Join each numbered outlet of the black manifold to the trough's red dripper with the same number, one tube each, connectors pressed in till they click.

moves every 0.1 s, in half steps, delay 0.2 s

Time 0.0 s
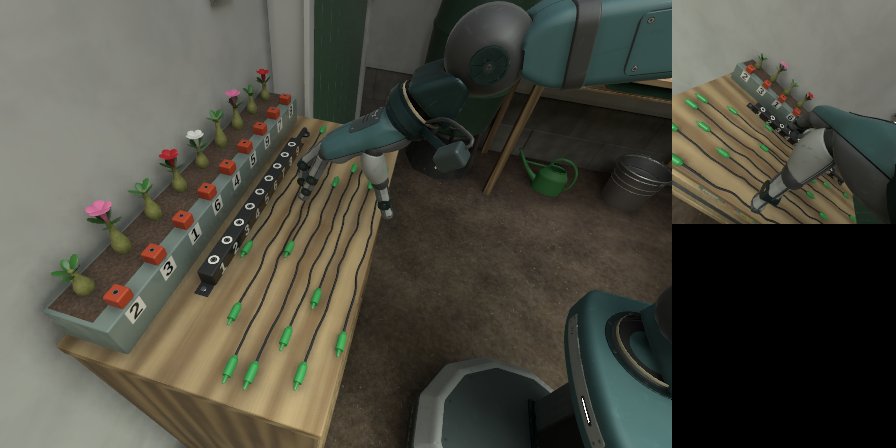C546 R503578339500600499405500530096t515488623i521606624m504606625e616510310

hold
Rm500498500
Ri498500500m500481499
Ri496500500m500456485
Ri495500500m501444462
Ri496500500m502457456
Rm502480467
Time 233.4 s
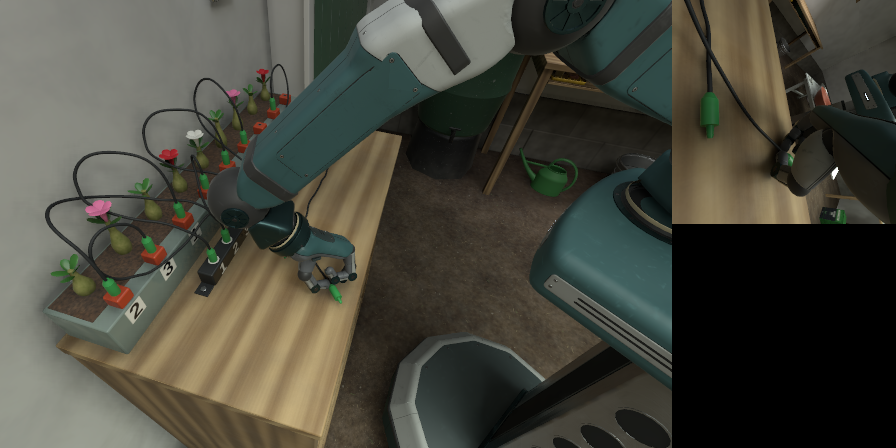C546 R501622332513595472591500541000t518538605i520552607m507543572e538514334

Rt500506498i501495498m500500497
Rt500503499i500498499m500500497
Rm500500497
Ri500497499
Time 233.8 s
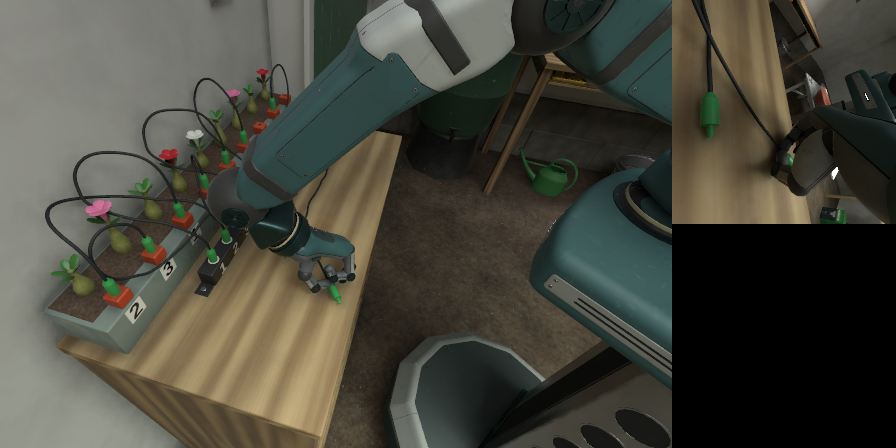C546 R501622332513595472591500541000t518538606i519552607m507544568e538514334

Rm500501500
Rt500504498
R500498500t500505498i501496498m500500501
R500474500i501495498
R499448506499500502500t500506497i501495497
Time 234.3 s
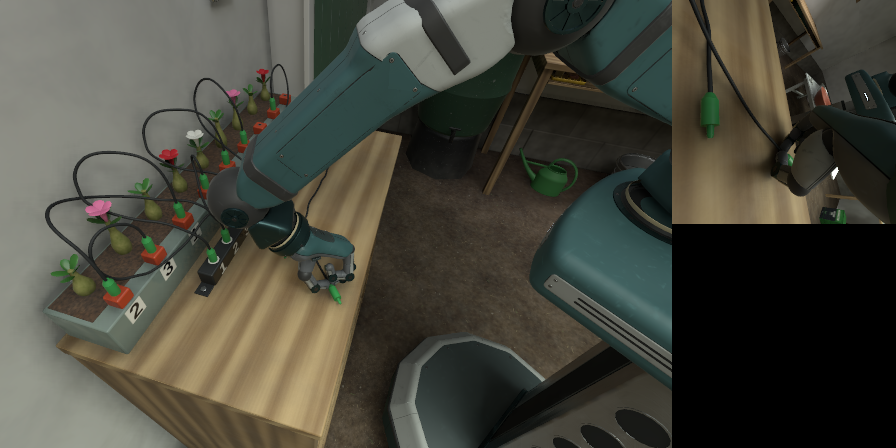C546 R501622332513595472591500541000t518537606i519552607m507544567e538514334

R505434538496504517500t500507497i501494497m500500498
R507436572492508533500
R510442600491508546500m500500497
R511448611494508551500t500508496i501493496m500501498
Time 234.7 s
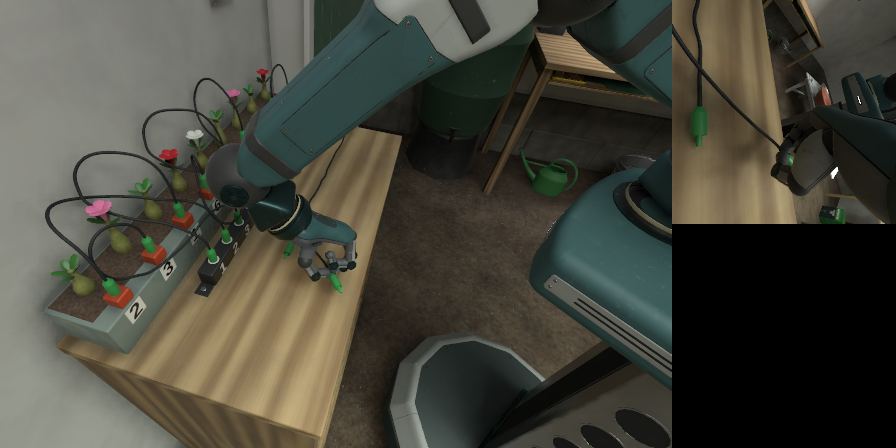C546 R501612337504595470592508539000t518538606i519552608m507544566e546500339

R511454611501508553500t501509495i502492495m500501498
R510456607505508554500
R508458607511506553500t500506497i501494497m499500500
R506460608515504552500t500504498i501496498m500499503
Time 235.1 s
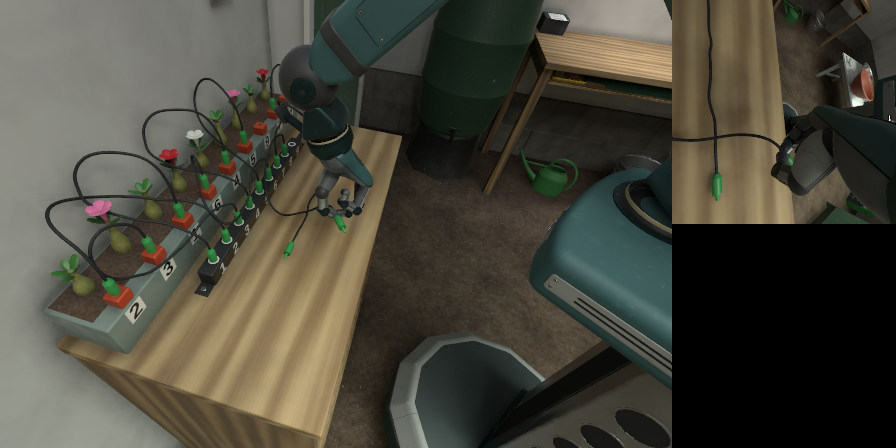C546 R502601360468589467584543534000t518538606i519552608m507545564e564482350

R506464610521502551500m500499504
R507468614524502550500m500499504
R508472617530502548500m500500503
R507476620534502547500t501506497i501495497
